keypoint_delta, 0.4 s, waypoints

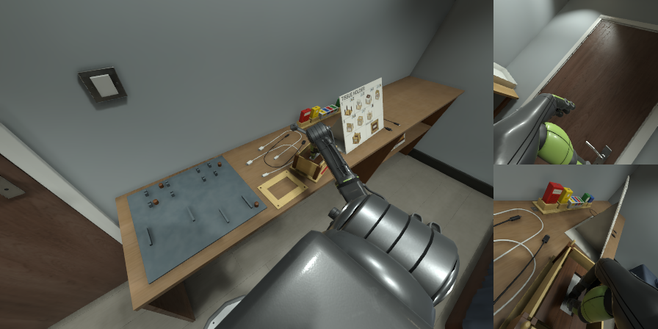R 313 553 605, 3 100 3, 67 -5 75, 0, tips 15 39 124, 17 51 125, 6 44 69, -10 40 61, -21 40 55. L -486 244 -182, -24 0 97, 92 33 23, 96, tips 15 12 123, 21 -106 124, 4 -106 125, -13 -107 122, -28 -104 102. Base. Head -40 45. Camera 632, 0 71 70, 100 0 0

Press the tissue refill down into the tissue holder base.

R500506500t501507497i502494497m500500498r500501499l500501499 L500500500500500499500500499 B500500500 E500500
